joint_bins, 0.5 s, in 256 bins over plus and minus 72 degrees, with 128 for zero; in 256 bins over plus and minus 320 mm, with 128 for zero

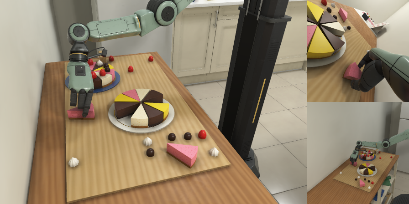R joints -11 51 37 36 -75 -89, 768 254 47, 17 0 -98, -2 100 0, 27, tips 20 24 148, 19 88 150, 8 53 89, -13 48 79. Torso joints 692. Base. Camera 753 1066 579, -25 -80 -55, -96 29 1

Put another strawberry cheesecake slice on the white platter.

128 129 125 128 130 127 45 128 130 128 128 126 128 128 128 128 128 128 128 128 128 128 128
